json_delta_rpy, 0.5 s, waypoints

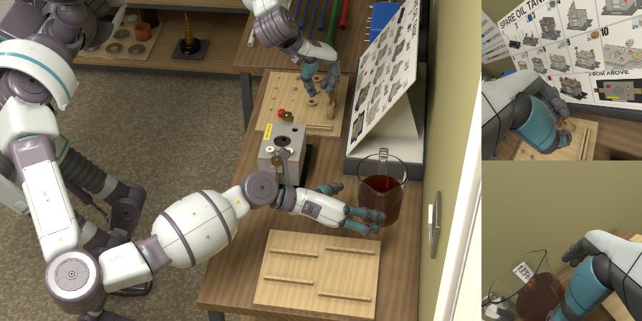R 878 -229 942, 58 65 -50, 75 -67 0, 116, tips 22 -11 153, 30 126 155, 6 126 154. L 747 106 1011, -1 0 -100, -76 -64 1, 21, tips 21 -37 153, 34 -79 155, 9 -79 154. Base. Camera 934 -1411 2238, -19 69 -70, 98 20 -7

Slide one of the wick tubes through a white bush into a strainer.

{"right": {"position": {"x": 0.2, "y": 0.0, "z": 0.1}, "thumb": {"thumb_x": -0.1, "thumb_y": 0.2, "thumb_z": 0.1}, "index": {"index_x": 0.0, "index_y": 0.5, "index_z": -0.2}, "middle": {"middle_x": 0.0, "middle_y": 0.4, "middle_z": 0.0}}, "left": {"position": {"x": 23.7, "y": 55.2, "z": -15.2}, "rotation": {"roll": 0.0, "pitch": -0.3, "yaw": 0.1}, "grip": 0.17, "thumb": {"thumb_x": -0.2, "thumb_y": -0.1, "thumb_z": 0.0}, "index": {"index_x": 0.0, "index_y": -0.2, "index_z": 0.0}, "middle": {"middle_x": 0.0, "middle_y": 0.1, "middle_z": 0.0}}, "base": {"forward": 0.0, "left": 0.2, "turn_left": 0.0}}
